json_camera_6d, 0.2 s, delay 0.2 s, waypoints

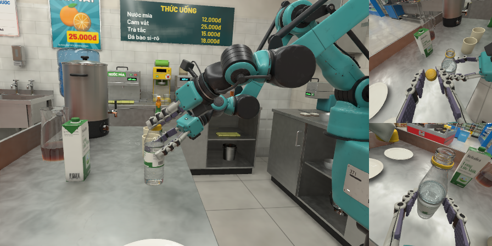R -88 85 757, -77 57 -27, -45 -20 87, 62. L -69 -4 631, -70 45 55, 55 -16 82, 30. Camera 1246, 4 -98 -21
{"right": {"position": [-0.088, 0.085, 0.757], "rotation": [-0.439, -0.796, -0.417, -0.454, -0.204, 0.867], "gripper": 0.062}, "left": {"position": [-0.069, -0.004, 0.631], "rotation": [-0.455, -0.880, 0.136, 0.546, -0.156, 0.823], "gripper": 0.030}}

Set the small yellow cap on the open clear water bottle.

{"right": {"position": [-0.052, 0.093, 0.745], "rotation": [-0.431, -0.792, -0.433, -0.485, -0.201, 0.851], "gripper": 0.054}, "left": {"position": [-0.052, -0.043, 0.665], "rotation": [-0.456, -0.881, 0.129, 0.538, -0.157, 0.828], "gripper": 0.000}}
